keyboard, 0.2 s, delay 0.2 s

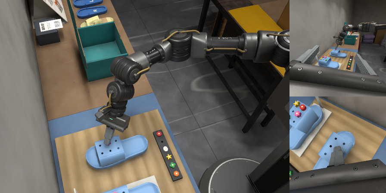R -112 916 460, -24 84 -49, -90 -1 43, 0. L 251 677 137, -68 7 73, 71 31 63, 110. Camera 1878, 2 81 59, 100 -3 0

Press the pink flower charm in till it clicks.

R> d34 r12 s8 z14
